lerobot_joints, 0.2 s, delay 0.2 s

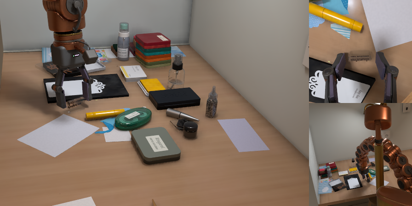R joints -64 13 -9 23 9 17 90, 247 495 781, 12 -5 -99, -34 -94 0, 58. Torso joints 485. Camera 833 -217 1236, -41 79 -45, 87 49 5
{"j1.pos": -64.1, "j2.pos": 12.9, "j3.pos": -9.2, "j4.pos": 22.6, "j5.pos": 9.1, "j6.pos": 16.8, "j7.pos": 89.6, "grip.pos": 60, "t1.pos": 484.8}

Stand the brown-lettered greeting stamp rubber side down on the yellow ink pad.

{"j1.pos": -63.8, "j2.pos": 13.3, "j3.pos": 2.5, "j4.pos": 22.6, "j5.pos": 8.7, "j6.pos": 17.1, "j7.pos": 74.8, "grip.pos": 60, "t1.pos": 484.7}
